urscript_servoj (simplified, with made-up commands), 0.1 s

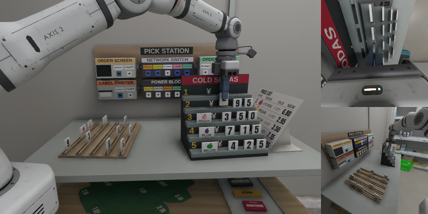R joints 46 54 51 0 76 29, 549 -516 191, -1 0 -100, -97 -25 1, 4. Torso joints 494. Camera -226 -404 337, 96 15 -24, 15 -99 -1
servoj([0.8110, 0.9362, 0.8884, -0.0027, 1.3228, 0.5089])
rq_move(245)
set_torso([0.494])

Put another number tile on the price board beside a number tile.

servoj([0.8109, 0.9403, 0.8935, -0.0026, 1.3137, 0.5079])
rq_move(255)
